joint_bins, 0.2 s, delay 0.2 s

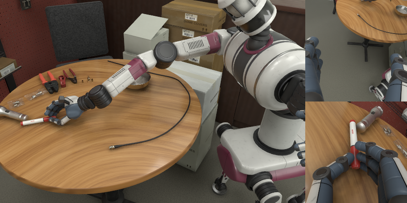R joints 127 -2 47 31 55 38 -33, 1029 -149 775, 87 -23 -44, 3 -86 50, 3, tips 0 -12 145, 23 7 146, 0 8 147, -23 11 148. L joints 139 137 125 131 146 77 -118, 370 406 1040, 69 -51 -52, -58 -81 2, 126, tips 0 76 145, 23 -74 147, 0 -74 147, -23 -74 147. Torso joints 19. Camera 829 779 1464, -19 -79 -58, -97 23 1

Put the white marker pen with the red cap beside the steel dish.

132 135 126 139 121 124 135 3 128 128 128 128 128 128 128 128 128 128 128 128 128 128 128 128 128 128 128 255 128 128 128 128 128 128 128 128 128 128 128 128 128
